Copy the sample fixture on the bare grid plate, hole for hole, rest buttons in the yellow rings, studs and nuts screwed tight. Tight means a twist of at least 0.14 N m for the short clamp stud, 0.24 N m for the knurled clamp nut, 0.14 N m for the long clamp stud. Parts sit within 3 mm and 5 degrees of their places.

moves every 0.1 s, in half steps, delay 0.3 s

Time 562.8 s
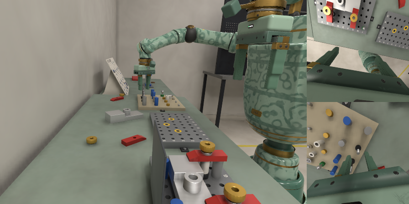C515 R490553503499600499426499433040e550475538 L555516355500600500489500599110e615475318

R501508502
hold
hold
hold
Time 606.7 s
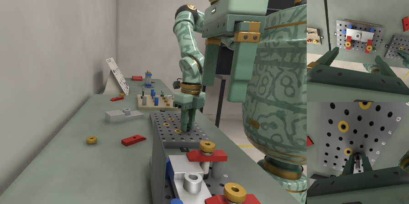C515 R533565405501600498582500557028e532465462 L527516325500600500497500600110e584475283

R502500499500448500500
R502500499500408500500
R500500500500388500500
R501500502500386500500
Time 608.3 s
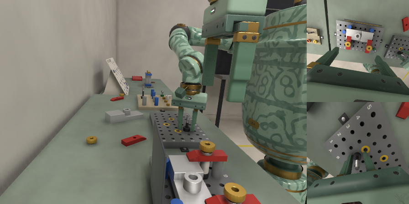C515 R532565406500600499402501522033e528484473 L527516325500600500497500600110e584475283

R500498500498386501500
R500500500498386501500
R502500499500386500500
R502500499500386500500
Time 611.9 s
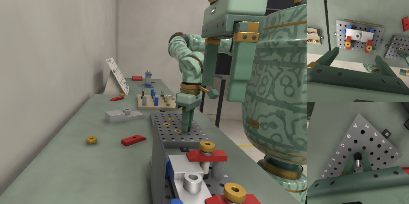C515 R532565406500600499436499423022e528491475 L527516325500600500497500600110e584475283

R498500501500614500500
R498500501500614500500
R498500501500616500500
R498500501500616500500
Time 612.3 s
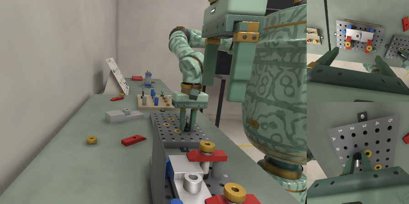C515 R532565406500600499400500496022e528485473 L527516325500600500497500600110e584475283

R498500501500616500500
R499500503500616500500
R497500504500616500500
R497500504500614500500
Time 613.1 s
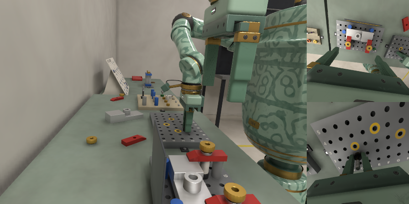C515 R533565405501600499506501600022e529473467 L527516325500600500497500600110e584475283

R495500504501604502510
R495500504503564501500
hold
hold
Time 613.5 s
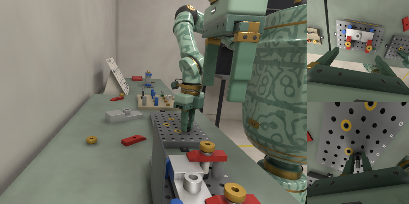C515 R533566405501600498577501563022e531466463 L527516325500600500497500600110e584475283

R503498501500488500500
R504498500500452500500
R502500499500414500500
R500500500500394500500
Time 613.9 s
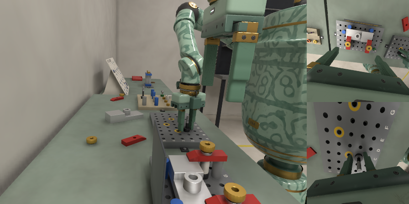C515 R532566406501600499588500548032e532464461 L527516325500600500497500600110e584475283

R500500500498392501500
R502500499498392501500
R502500499500394500500
R502500499500392500500
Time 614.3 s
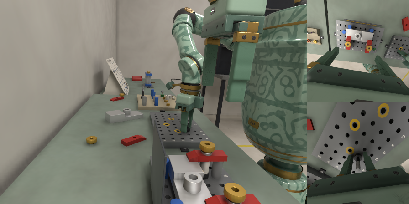C515 R532565406501600499543501590032e531468464 L527516325500600500497500600110e584475283

R503500501500392500500
R501500502500392500500
R500498500500392500500
R502500499500392500500
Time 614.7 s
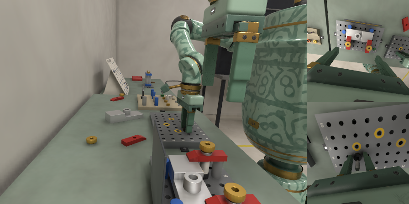C515 R532566406500600498467502594032e529475469 L527516325500600500497500600110e584475283

R502500499500392500500
R502500499501392502500
R500498500501392502500
R502500499500394500500
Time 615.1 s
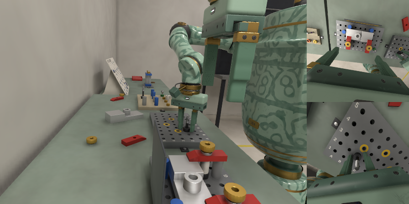C515 R532566406501600499410501544032e528481472 L527516325500600500497500600110e584475283

R500500500500394500500
R503500501500392500500
R502498499498390501500
R502500499498394501500
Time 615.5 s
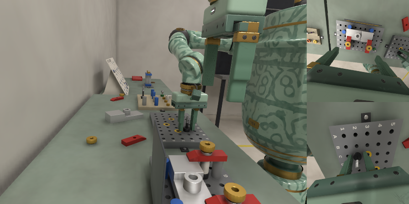C515 R532566406501600499405500468032e528487474 L527516325500600500497500600110e584475283

R501500502500402500500
R500500500500440500500
R500500500500478500500
hold
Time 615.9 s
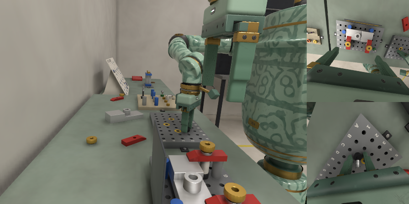C515 R532566406501600498455499411032e528493476 L527516325500600500497500600110e584475283

hold
R502498499500500500468
hold
hold
hold
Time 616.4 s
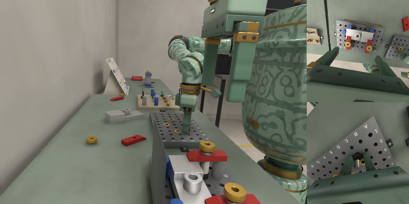C515 R532566406501600499472499404032e528494476 L527516325500600500497500600110e584475283

R500498500500510500500
R500498500500546500500
R500500500500584500500
R500500500500602500500
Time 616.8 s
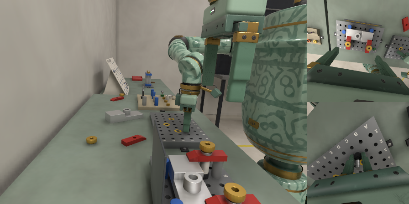C515 R532566406501600499472499404022e528494476 L527516325500600500497500600110e584475283

R500500500500606500500
R500500500500604500500
R500500500500606500500
R500500500500604500500
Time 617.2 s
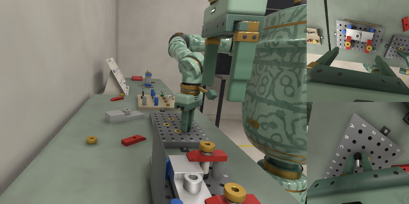C515 R532566406501600499429499429022e528491475 L527516325500600500497500600110e584475283

R500500500500604500500
R498500501500602500500
R498500501500604500500
R498500501500606500500
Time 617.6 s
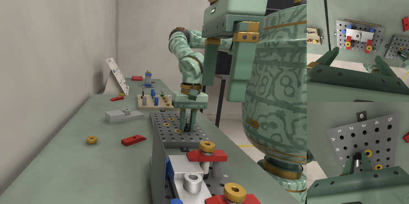C515 R532566406500600498400500497022e528486474 L527516325500600500497500600110e584475283

R498500501500604500500
R498500501500604500500
R496500502500606500500
R497498504500606500500
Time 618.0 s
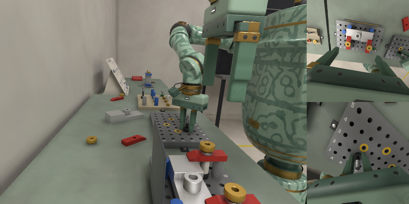C515 R533566406500600498425501566022e528480471 L527516325500600500497500600110e584475283

R499498503500598500500
R500498504500560500500
R501498502502524499500
hold
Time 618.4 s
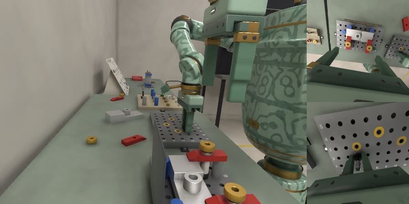C515 R532566405500600498490502599023e529474468 L527516325500600500497500600110e584475283

hold
R501498502500528500500
R499498503500552500500
R499498503500542500500
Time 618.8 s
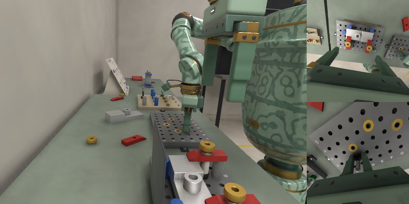C515 R532566405501600499517501599023e529472467 L527516325500600500497500600110e584475283

hold
hold
hold
hold
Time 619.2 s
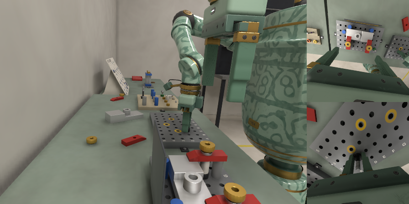C515 R532566406501600499539501592023e530471466 L527516325500600500497500600110e584475283

R503498501500502500510 L509486491500496500500
R501494502 L519476480500494500500
R501472502 L529482468500492500500
R499446498 L536498463500492500500
R497424499501496502500 L528512469500492500500
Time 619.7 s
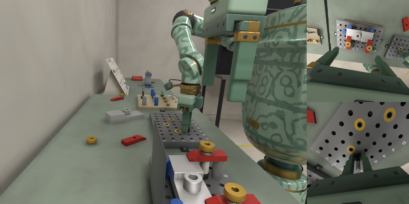C515 R532566406501600499541501591022e530470466 L527515324500600500496500600110e584474282

R496414506500490500500 L517518481500494500500
R489426532502474499500 L508512494
R478446561502456499508 L503504501
R469470585499444498500
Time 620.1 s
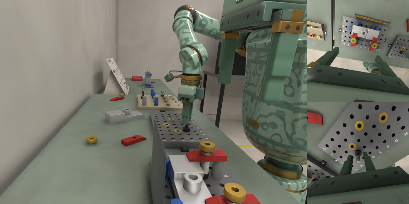C515 R532556405500600499540501592032e532464468 L533514317500600500491500600110e592476279

R465488600499440498500
R462496611501434497500
R458498617502430499500
R456498622502428499500
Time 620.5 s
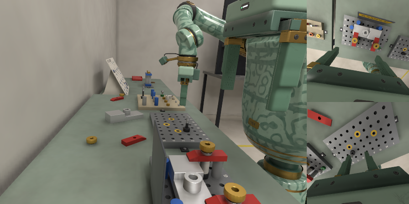C515 R528544416500600498514502599040e534459483 L534516316500600500490500599110e593477278

R457498624502428499500
R457498624502428499500
R456498622500430500500
R456496622500430500500
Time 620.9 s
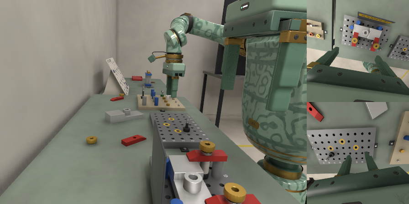C515 R519543440501600498465502594040e539467507 L534516316500600500490500599110e593477278

R456498622502428499500
R456498622502428499500
R456498622500428500500
R456498622501428502500
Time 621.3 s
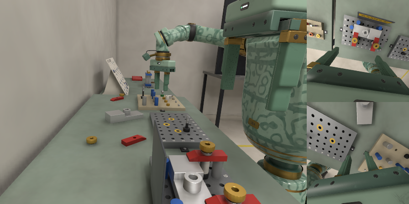C515 R510542465501600498424502565040e550475525 L534516317500600500490500599110e593477278

R456498622501428502500
R457496620501430502500
R461498614500434500500
R464504601500442500500e500506500
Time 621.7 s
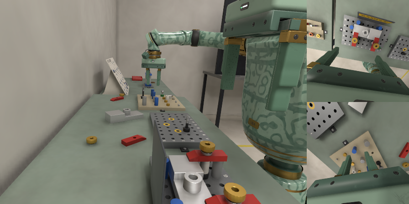C515 R500541490501600498402502518040e558481533 L534516317500600500490500599110e593477278

R469512585501450502500
R479522559502460504500
R490530531503472501500
R495522513503484501500
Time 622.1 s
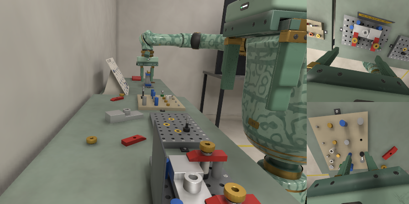C515 R492541513502600498404501471040e560484535 L534516317500600500490500599110e593476278

hold
hold
hold
hold
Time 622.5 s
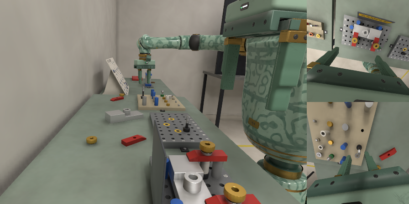C515 R489546522501600499413500451040e559486534 L534516317500600500490500599110e593476278

R496518497
R494540496499500503500
R496554497
R500558500
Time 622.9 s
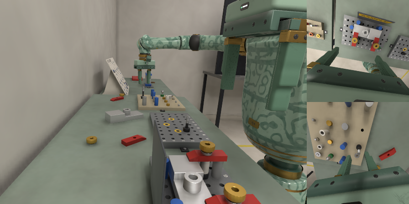C515 R489546522500600499413500451040e559486534 L534516317500600500490500599110e593476278

R502562499
R502562499
R502550499
R500534500
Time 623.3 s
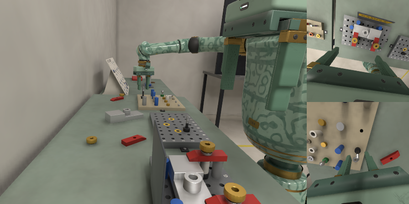C515 R488556521500600499413499451040e558490534 L534516317500600500490500599110e593476278

R500516500
hold
hold
R503498501500500500460
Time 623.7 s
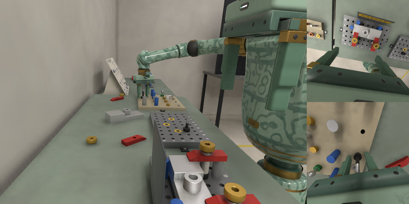C515 R488567521499600499413499451040e557494532 L534516317500600500490500599110e593476278

hold
hold
hold
R500498500
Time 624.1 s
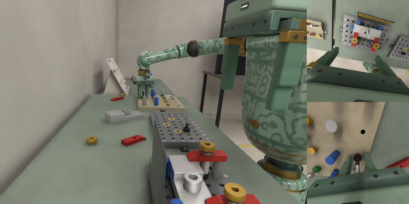C515 R488568521499600499413499451023e557495532 L534516317500600500490500599110e593476278

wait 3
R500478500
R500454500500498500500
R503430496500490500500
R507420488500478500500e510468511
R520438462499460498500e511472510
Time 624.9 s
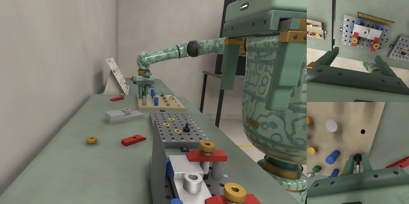C515 R488566521499600499413499451023e557494532 L534516317500600500490500599110e593476278

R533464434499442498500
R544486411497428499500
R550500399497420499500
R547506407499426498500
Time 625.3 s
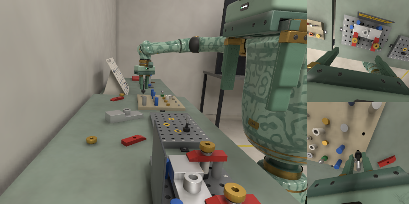C515 R490552518499600499422499438024e560489535 L534516317500600500490500599110e593477278

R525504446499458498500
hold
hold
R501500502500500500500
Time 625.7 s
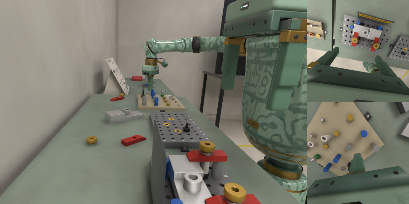C515 R499551499499600499464499407000e561489536 L534516317500600500490500599110e593477278

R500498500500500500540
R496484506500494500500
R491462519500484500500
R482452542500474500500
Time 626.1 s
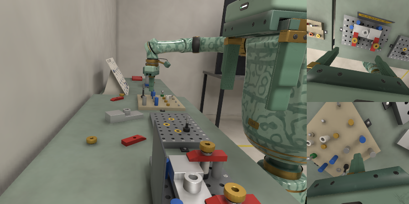C515 R500551497500600499470499405000e560489535 L534516317500600500490500599110e593477278

R470456563500468500500
R461470576500466500500
R459482577501466502500
R468500564501470502500
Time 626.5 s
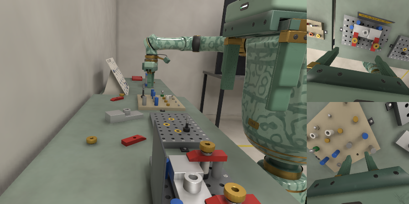C515 R498545501500600499480499402040e561488536 L534516317500600500490500599110e593477278

R479518541501478502500
R490522520501486502500
R496512506
hold
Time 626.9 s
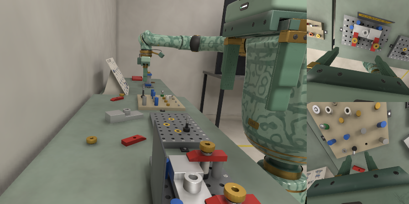C515 R490541516499600498503498400040e560488535 L534516317500600500490500599110e593477278

hold
R501520502
R501544502
R501562502
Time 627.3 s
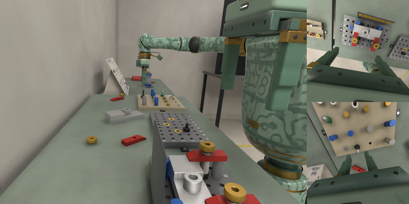C515 R488544519499600499510499400040e559489535 L534516317500600500490500599110e593477278

R502566499
R502564499e498516496
R502554499
R500538500
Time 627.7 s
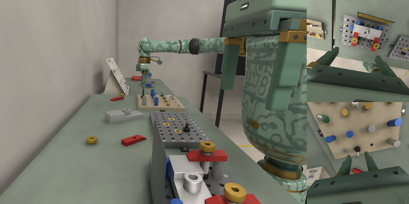C515 R488552519499600499510499400040e559492534 L534516317500600500490500599110e593477278

R502526499
hold
R500502500
hold
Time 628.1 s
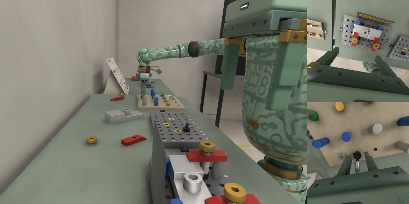C515 R488563519499600499509499400040e558496533 L534516317500600500490500599110e593477278

R500500500500500500460
hold
hold
R502498499
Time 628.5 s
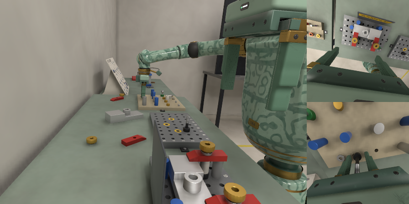C515 R488565519499600499509499400040e558496533 L534516317500600500490500599110e593477278

hold
hold
R500470500
R503442496500498500500
R510426484500488500500
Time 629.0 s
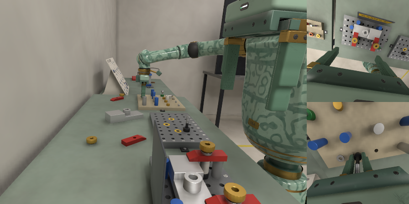C515 R488565519499600499509499400023e558496533 L534516317500600500490500599110e593477278

R521430466500476500500
R533456438499466498500
R541484414499460498500
R550500395499454498500
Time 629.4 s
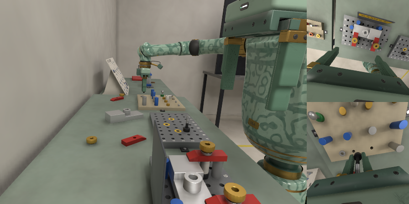C515 R489554517498600499515499401023e560493534 L534516317500600500490500599110e593477278

R556504385499450498500e490498494
R561506381499448498500
R561508381497448499500
R562510378497448499500
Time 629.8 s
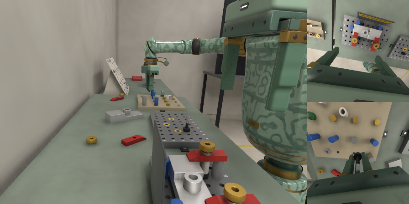C515 R498550498499600499544500410023e561492536 L534516317500600500490500599110e593477278

R561508376499446498500
R561506376499446498500
R561506381499448498500
R560508383499450498500e442506434
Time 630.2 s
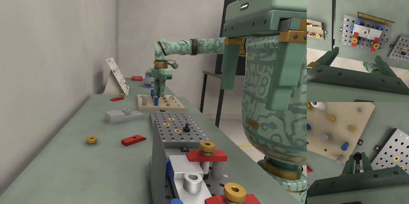C515 R511552474499600499574500432023e556492532 L534516317500600500490500599110e593477278

R556508389500452500500e444506429
R548516404498456501500e454514431
R539530424497464499500
R525538455499476498500
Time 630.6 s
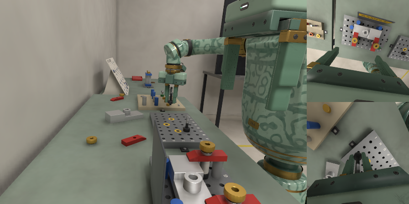C515 R523554449500600499593500464023e545494520 L534516317500600500490500599110e593477278

R512540479500486500500
R503526496498494501500
hold
hold
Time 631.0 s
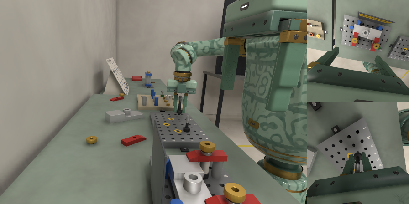C515 R529560436500600499599500486023e537499508 L534516316500600500490500599110e593477278

hold
hold
R500500500
R499502498
R499506498
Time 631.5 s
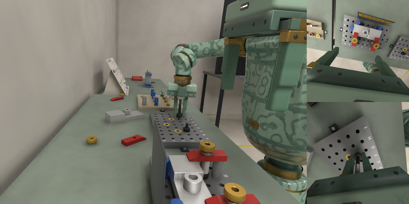C515 R529563436500600499599500487023e538501507 L534516316500600500490500599110e593477278

R500508500
R500508500
R502506499
R502504499
R500498500
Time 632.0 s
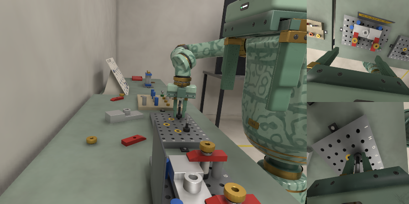C515 R529564435500600499599500487023e538502507 L534516316500600500490500599110e593477278

hold
hold
hold
hold
hold
